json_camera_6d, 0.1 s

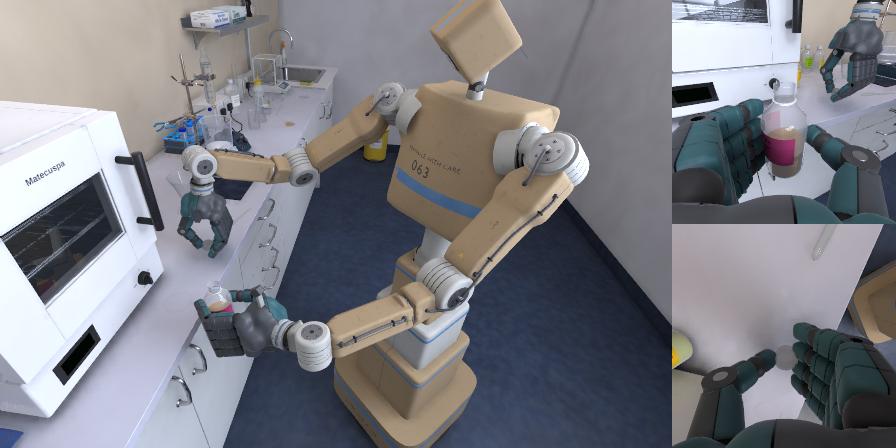R -397 55 1061, -13 83 54, 99 6 15, 21, tips 0 -24 179, 43 23 183, 14 23 183, -14 23 183, -43 23 183. L -272 202 823, -86 -16 49, 50 -48 72, 55, tips 0 42 180, 43 -39 183, 14 -39 183, -14 -39 183, -43 -39 183. Camera 726, 4 -81 -58
{"right": {"position": [-0.397, 0.055, 1.061], "rotation": [-0.090, -0.555, 0.827, 0.987, 0.058, 0.147], "gripper": 0.021, "thumb": [0.000, -0.024, 0.179], "index": [0.043, 0.023, 0.183], "middle": [0.014, 0.023, 0.183], "ring": [-0.014, 0.023, 0.183], "little": [-0.043, 0.023, 0.183]}, "left": {"position": [-0.272, 0.202, 0.823], "rotation": [-0.118, -0.860, -0.497, 0.499, -0.484, 0.719], "gripper": 0.055, "thumb": [0.000, 0.042, 0.180], "index": [0.043, -0.039, 0.183], "middle": [0.014, -0.039, 0.183], "ring": [-0.014, -0.039, 0.183], "little": [-0.043, -0.039, 0.183]}}

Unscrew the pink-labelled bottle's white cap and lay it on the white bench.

{"right": {"position": [-0.401, 0.054, 1.080], "rotation": [-0.063, -0.571, 0.819, 0.993, 0.043, 0.107], "gripper": 0.006, "thumb": [0.000, -0.001, 0.170], "index": [0.043, 0.012, 0.180], "middle": [0.014, 0.009, 0.178], "ring": [-0.014, 0.010, 0.179], "little": [-0.043, 0.012, 0.180]}, "left": {"position": [-0.272, 0.201, 0.823], "rotation": [-0.117, -0.859, -0.498, 0.499, -0.484, 0.718], "gripper": 0.040, "thumb": [0.000, 0.013, 0.172], "index": [0.043, -0.027, 0.181], "middle": [0.014, -0.025, 0.180], "ring": [-0.014, -0.025, 0.180], "little": [-0.043, -0.025, 0.180]}}
